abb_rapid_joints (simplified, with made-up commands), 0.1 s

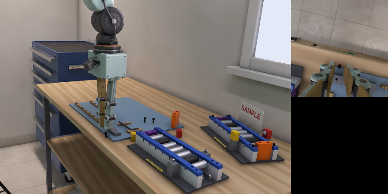R joints 7 58 95 -2 27 -10, 851 -101 64, 0 -1 -100, -8 100 -1, 22. Torso joints 264. Base. Camera 421 -951 429, 55 79 -27, 83 -56 6
MoveAbsJ [6.7,57.7,95.3,-1.8,26.8,-9.6], v10, fine, tool0;
g_MoveTo 22.4;
Set_torso [264.2];
Set_base [0.0,0.0,0.0];

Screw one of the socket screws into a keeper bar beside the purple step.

MoveAbsJ [6.9,58.0,95.1,-0.6,27.2,-10.9], v50, fine, tool0;
Set_base [0.1,0.1,0.0];
